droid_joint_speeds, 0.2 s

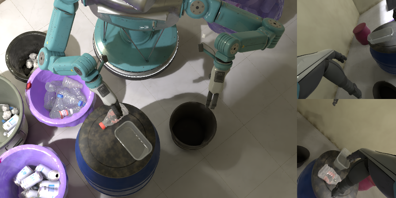R joints 71 16 -34 123 44 -100 16, 568 -44 739, 7 7 -100, 71 70 10, 96, tips 15 -12 123, 21 106 124, 4 106 125. L joints 69 77 -9 138 79 -97 49, 500 330 832, 0 0 -100, -100 0 0, 96, tips 15 12 123, 24 -105 124, 6 -106 125. Torso joints 21. Camera 1076 81 2366, -32 1 -95, -11 99 5

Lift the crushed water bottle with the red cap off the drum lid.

[-0.16, 0.06, -0.05, 0.00, -0.10, 0.16, -0.06, 0.00, 0.000, 0.000, 0.000, 0.000, 0.000, 0.000, 0.000, 0.000, 0.000, 0.01, 0.00, 0.00, 0.00, 0.00, 0.00, 0.00, 0.00, 0.000, 0.000, 0.000, 0.000, 0.000, 0.000, 0.000, 0.000, 0.000, 0.000]
